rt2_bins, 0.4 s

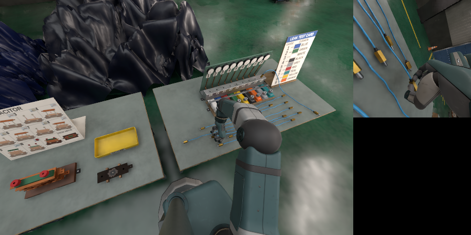R 277 415 831, -40 7 -91, 4 -99 -9, 0, tips 19 37 105, 18 61 105, 6 44 64. Base. Head 70 60. Camera -38 236 1565, 17 47 -87, 94 -34 0

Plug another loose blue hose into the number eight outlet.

0 128 128 169 127 128 128 255 127 123 131 127 133 131 128 129 127 128 128 128 128 128
